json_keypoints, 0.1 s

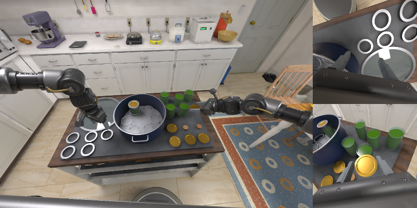R 610 -221 148, 49 58 -64, 76 -64 0, 65. L 460 327 145, 0 0 -100, 36 93 0, 83. Camera 129 4 685, 68 3 -73, 4 -100 0
{"right": {"points": [550.4, -291.5, 225.6, 577.0, -193.9, 148.2, 642.3, -248.9, 148.4]}, "left": {"points": [459.9, 326.5, 265.2, 478.5, 374.8, 145.4, 441.3, 278.9, 145.1]}}

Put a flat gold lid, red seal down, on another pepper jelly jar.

{"right": {"points": [550.9, -291.8, 225.2, 578.8, -195.4, 147.8, 641.3, -248.1, 147.9]}, "left": {"points": [459.1, 327.4, 230.1, 469.5, 378.1, 110.2, 448.6, 277.5, 109.9]}}
